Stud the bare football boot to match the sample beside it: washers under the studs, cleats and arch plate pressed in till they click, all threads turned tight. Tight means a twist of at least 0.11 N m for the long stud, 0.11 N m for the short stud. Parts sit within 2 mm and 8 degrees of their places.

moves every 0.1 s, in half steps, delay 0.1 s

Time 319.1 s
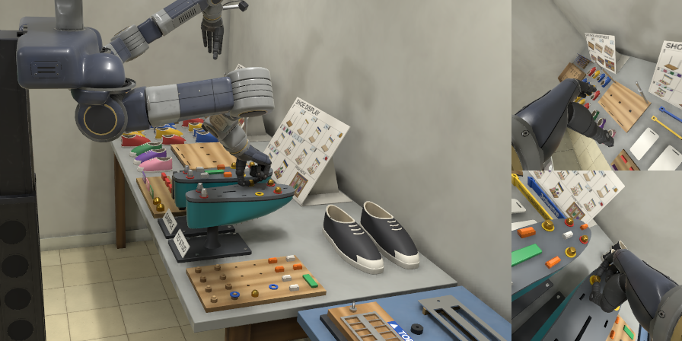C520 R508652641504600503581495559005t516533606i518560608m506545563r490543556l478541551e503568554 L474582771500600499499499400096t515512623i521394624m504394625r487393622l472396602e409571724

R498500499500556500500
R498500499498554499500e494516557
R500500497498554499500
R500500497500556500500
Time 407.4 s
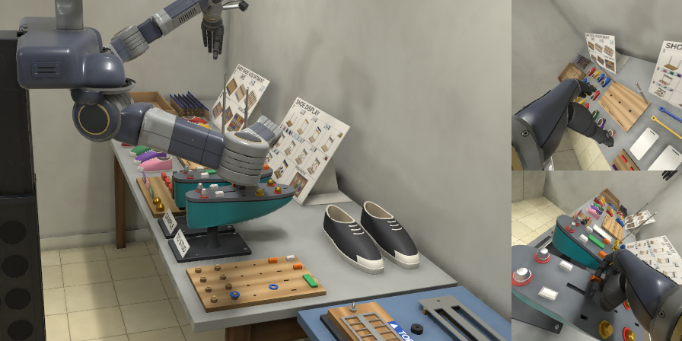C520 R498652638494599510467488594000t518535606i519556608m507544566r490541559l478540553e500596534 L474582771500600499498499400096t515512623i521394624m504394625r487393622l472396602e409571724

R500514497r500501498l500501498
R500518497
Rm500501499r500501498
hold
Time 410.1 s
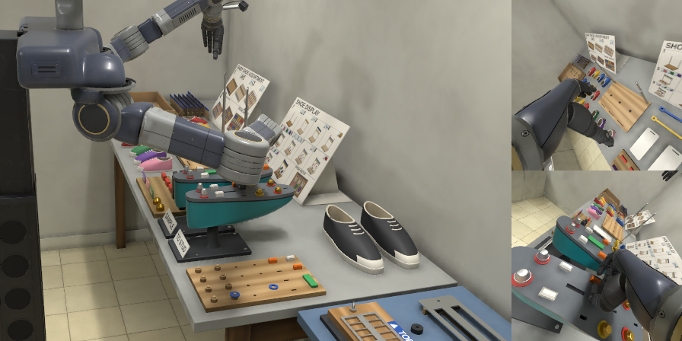C520 R498651638494599510467489594009t518530606i518564608m506544573r490540564l479539558e500596534 L474583771500600499499499400096t515512623i521394624m504394625r487393622l472396602e409571724

R508462481r500500501e500476486
R520466462
R537476435498500499500
R549488414e479502440
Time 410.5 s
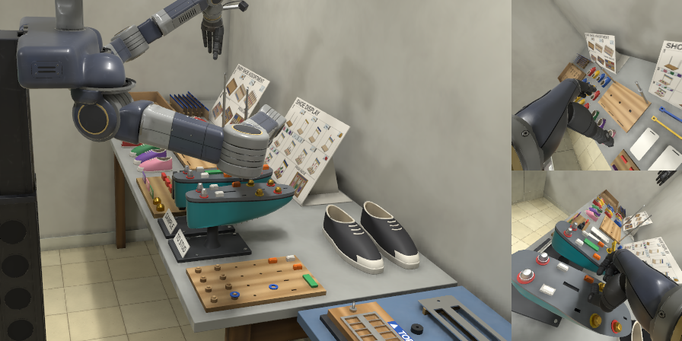C520 R501644635495599510467489594009t518530606i518564608m506543574r490541566l478539559e500592530 L474583771500600499499499400096t515512623i521394624m504394625r487393622l472396602e409571724

R556494405498500499500e476502441
R559496404e476504448
R557512410498500499500e477510459
R550534420497500498500
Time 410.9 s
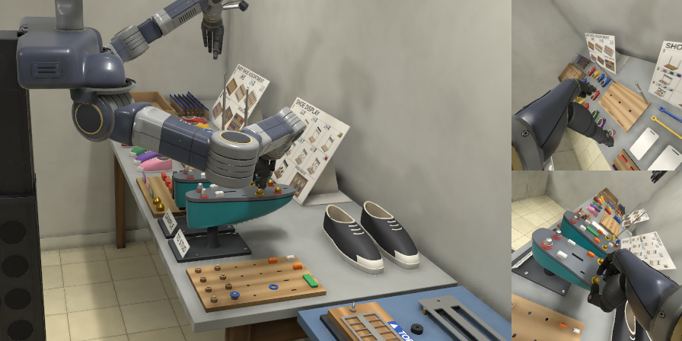C520 R514642613496599509467490594009t518530606i518564608m506543574r490540566l478539559e493593515 L474582771500600499499499400096t515512623i521394624m504394625r487393622l472396602e409571724

R540566445
R528594471497498498500e494544508
R518606488e499548522
R513608495497500498500e499552526
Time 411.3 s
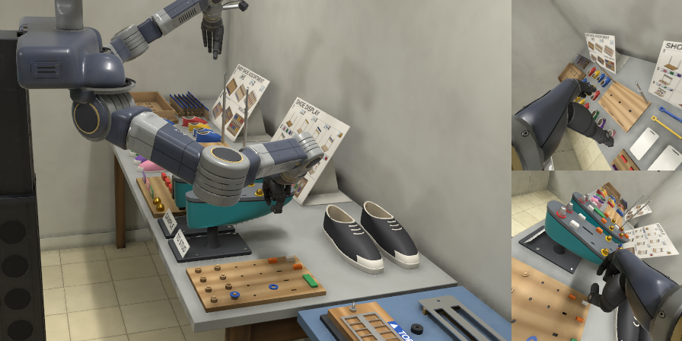C520 R522658603497600507466492594009t518530606i518564608m506543574r490540566l478539559e491602515 L474582771500600499499499400096t515512623i521394624m504394625r487393622l472396602e409571724

R512604497e497550528
R510594497e496546529
R504570498
R498546499
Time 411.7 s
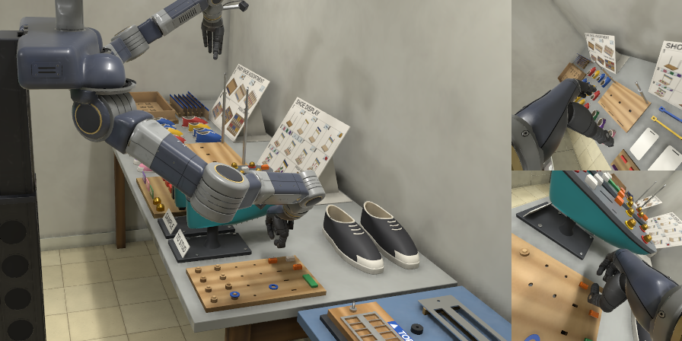C520 R525678603497600506466493594009t518530606i518564608m506543574r490540566l478539559e490610519 L474582771500600499499499400096t515512623i521394624m504394625r487393622l472396602e409571724

R498522499
hold
hold
hold
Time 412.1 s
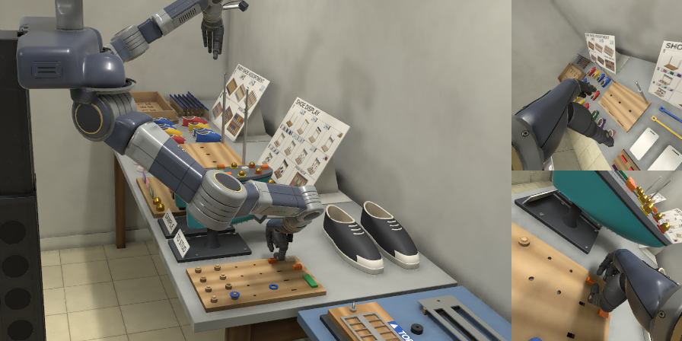C520 R525685603498600506466493594009t518530606i518564608m506543574r490540566l478539559e489614521 L474582771500600499499499400096t515512623i521394624m504394625r487393622l472396602e409571724

hold
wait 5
R497508500
R496518502498500499500
R496520502
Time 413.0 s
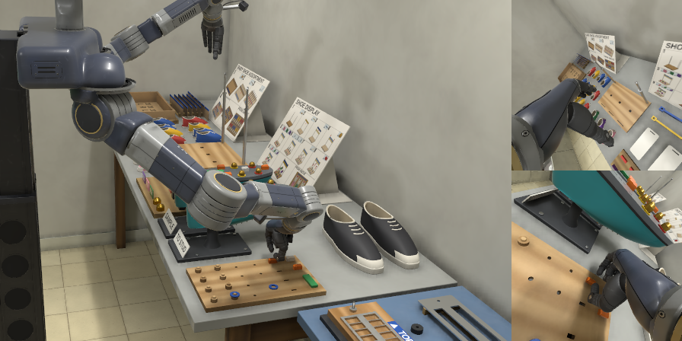C520 R525686603498600506466493594009t518530606i518564608m506543574r490540566l478539559e489614521 L474582771500600499499499400096t515512623i521394624m504394625r487393622l472396602e409571724

R497518500
R498516499
R498512499
R500506497
